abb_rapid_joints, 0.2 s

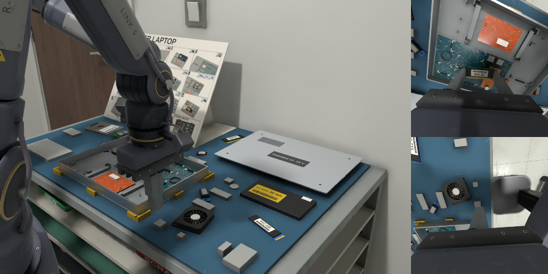R joints -38 23 -40 130 -10 32 99, 335 -203 64, 1 0 -100, -100 1 -1, 0. L joints -14 56 25 86 -44 62 -106, 472 -30 61, -1 1 -100, -26 97 1, 65. Torso joints 530. Base. Camera -39 -652 431, 70 61 -39, 65 -76 -2
T_ROB_R: MoveAbsJ [-38.4,23.4,-40.0,129.7,-9.8,32.1,99.4], vmax, fine, tool0;
T_ROB_R: g_MoveTo 0.0;
T_ROB_L: MoveAbsJ [-13.9,55.5,25.0,85.9,-43.8,62.3,-106.0], vmax, fine, tool0;
T_ROB_L: g_MoveTo 64.5;
Set_torso [529.7];
Set_base [0.0,0.0,0.0];

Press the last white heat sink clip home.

T_ROB_L: MoveAbsJ [-14.9,58.4,27.4,83.8,-46.0,63.2,-116.2], vmax, fine, tool0;
T_ROB_L: g_MoveTo 59.7;
Set_base [0.1,0.0,0.0];
